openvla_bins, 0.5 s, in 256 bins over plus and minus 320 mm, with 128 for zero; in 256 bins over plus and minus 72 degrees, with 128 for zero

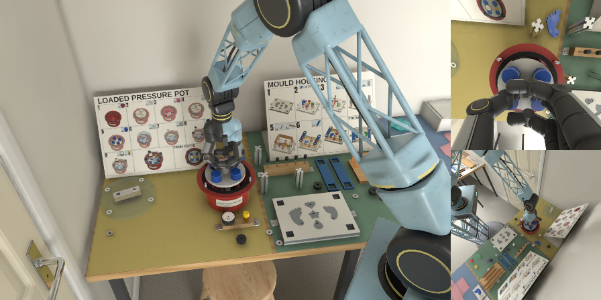R -2 42 1235, 5 77 63, 99 -12 7, 20, tips 0 -23 176, 30 -20 143, 0 20 179, -30 -20 143. Camera 974, -4 -77 -64

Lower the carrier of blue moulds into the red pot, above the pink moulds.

129 131 130 128 128 128 8 128 128 128 128 128 128 128 128 128 128 128 128
